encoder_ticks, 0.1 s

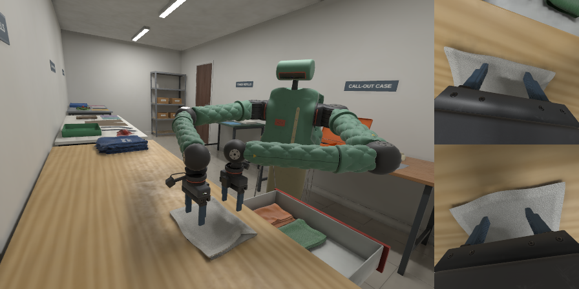R joints 86 28 -94 73 88 -82 -109, 949 -136 860, 0 0 -100, -42 -91 0, 77. L joints 80 20 -87 90 80 -89 45, 800 -66 859, 0 0 -100, 42 91 0, 77. Torso joints 632. Base. Camera 1466 208 1264, -86 -45 -24, -48 88 6
3025,2366,973,2883,3046,1112,804,77,2954,2274,1056,3072,2955,1034,2560,77,632,0,0,2048

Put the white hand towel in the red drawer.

3009,2360,971,2871,3037,1126,784,77,2944,2270,1042,3065,2947,1051,2579,77,632,0,0,2048
